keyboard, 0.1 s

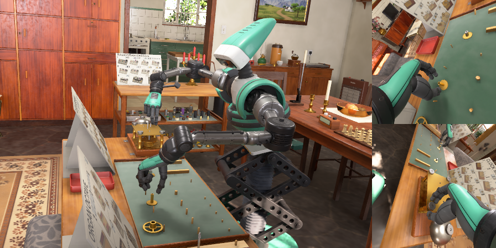R -113 479 1691, -1 100 1, -9 1 -100, 30, tips 15 24 124, 23 70 126, 6 68 125, -10 40 66, -22 39 59. L -69 530 1075, 0 100 0, 88 0 -47, 30, tips 15 -24 124, 24 -69 125, 6 -69 125, -10 -40 66, -22 -39 60. Base. Camera 595, 2 27 96, 100 -8 0

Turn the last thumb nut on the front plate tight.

R> q11
